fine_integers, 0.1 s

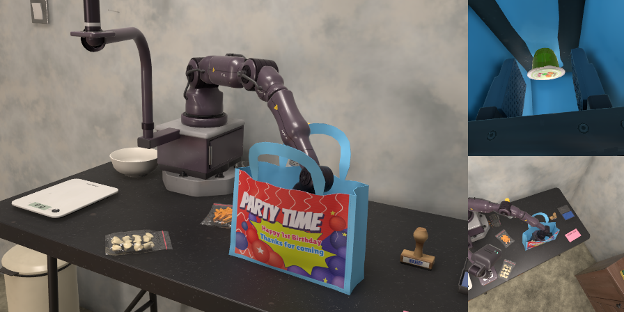R 371 -316 31, -46 3 -89, -6 -100 -1, 48. Camera 762 -1182 504, -47 83 -29, 87 50 2
37090,-31623,3056,-30328,868,7395,4830

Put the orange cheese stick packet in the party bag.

37587,-31645,4775,-30474,873,6832,4831
